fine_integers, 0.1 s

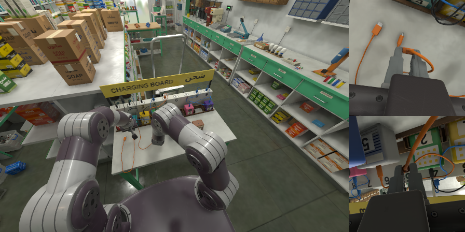R 548 -83 104, 83 -23 -51, 29 96 3, 11. L 539 124 139, 40 6 -92, 14 -99 0, 16. Base. Camera 18 -22 784, 64 -19 -74, -29 -96 0
54766,-8343,10438,3255,20827,-1424,1056,53936,12373,13910,-30382,-2064,-6381,1596,0,0,0

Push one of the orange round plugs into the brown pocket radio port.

53630,-11103,13783,6723,20273,-1452,0,53966,12373,13902,-30378,-2067,-6396,4,0,15,0
